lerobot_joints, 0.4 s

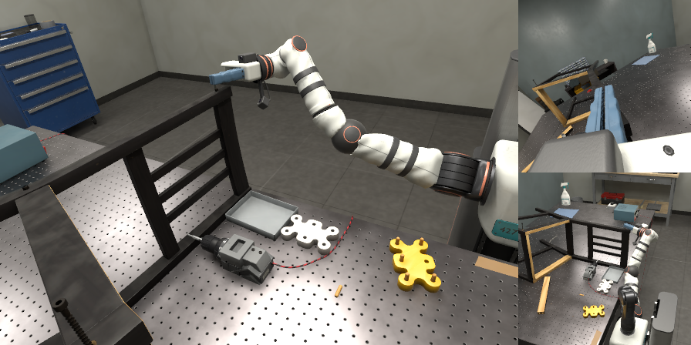R joints 131 67 49 33 -90 -33, 248 -705 356, 93 -37 7, -36 -92 -15, 3. Torso joints 489. Camera 876 -182 627, -68 -47 -56, -51 86 -10
{"j1.pos": 131.0, "j2.pos": 66.8, "j3.pos": 49.1, "j4.pos": 32.8, "j5.pos": -90.0, "j6.pos": -33.4, "grip.pos": 3, "t1.pos": 489.3}

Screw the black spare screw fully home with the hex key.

{"j1.pos": 125.7, "j2.pos": 67.8, "j3.pos": 53.6, "j4.pos": 33.5, "j5.pos": -90.4, "j6.pos": -29.9, "grip.pos": 0, "t1.pos": 489.3}
